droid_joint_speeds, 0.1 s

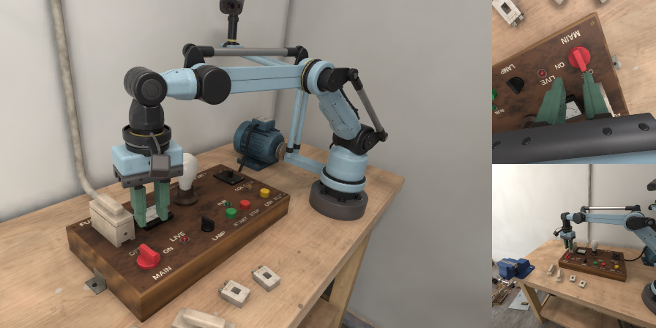R joints 15 51 91 0 90 90, 525 -139 1030, 0 0 -100, 97 -25 0, 27. Camera 784 238 1340, -73 -54 -42, -62 78 9

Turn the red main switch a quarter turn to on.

[-0.02, 0.15, 0.47, 0.01, -0.01, -0.62, 0.72]
